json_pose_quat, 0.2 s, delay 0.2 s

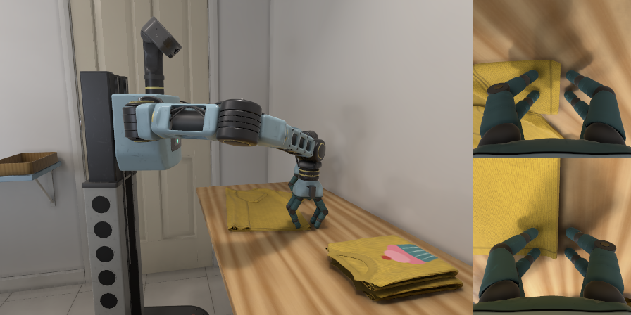R 525 -172 796, -3 0 -100, 100 1 -3, 40, tips 18 -28 131, 19 28 131, -19 29 131, -19 -28 131. L 594 107 795, -3 1 -100, 83 -55 -3, 40, tips 19 28 131, 19 -28 131, -19 -29 131, -19 28 131. Base. Camera 282 -1017 1140, 4 98 -17, 100 -4 0
{"right": {"position": [0.525, -0.172, 0.796], "rotation": [0.011, -0.703, -0.711, 0.010], "gripper": 0.040, "thumb": [0.018, -0.028, 0.131], "index": [0.019, 0.028, 0.131], "middle": [-0.019, 0.029, 0.131], "ring": [-0.019, -0.028, 0.131]}, "left": {"position": [0.594, 0.107, 0.795], "rotation": [0.013, -0.881, -0.473, 0.009], "gripper": 0.040, "thumb": [0.019, 0.028, 0.131], "index": [0.019, -0.028, 0.131], "middle": [-0.019, -0.029, 0.131], "ring": [-0.019, 0.028, 0.131]}, "base": [0.000, 0.000, 0.000]}

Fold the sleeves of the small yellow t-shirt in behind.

{"right": {"position": [0.523, -0.172, 0.793], "rotation": [0.012, -0.703, -0.711, 0.011], "gripper": 0.013, "thumb": [0.018, -0.014, 0.127], "index": [0.019, 0.008, 0.125], "middle": [-0.019, 0.008, 0.125], "ring": [-0.019, -0.007, 0.125]}, "left": {"position": [0.592, 0.108, 0.793], "rotation": [0.014, -0.881, -0.473, 0.010], "gripper": 0.012, "thumb": [0.019, 0.014, 0.127], "index": [0.019, -0.007, 0.125], "middle": [-0.019, -0.007, 0.125], "ring": [-0.019, 0.007, 0.125]}}
